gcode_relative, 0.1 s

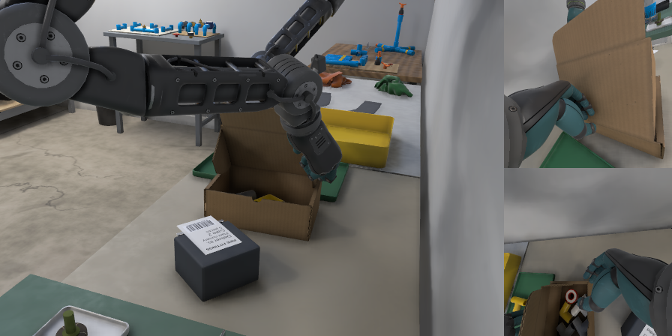R 129 48 1003, -58 55 -60, 78 16 -60, 39, tips 15 20 124, 24 74 126, 7 73 125, -10 40 66. L -42 192 920, 4 -13 -99, -90 43 -10, 14, tips 15 -32 124, 24 -61 126, 6 -61 125, -10 -41 66. Base. Camera 492 -667 1330, -52 75 -40, 81 58 4

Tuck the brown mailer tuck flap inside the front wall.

T1 G91 G1 X-3.5 Y-2.7 Z4.2 A-1.5 B3.0 C-2.3 S38.8
T2 G91 G1 X0.0 Y0.0 Z0.0 A0.0 B0.0 C0.0 S15.6
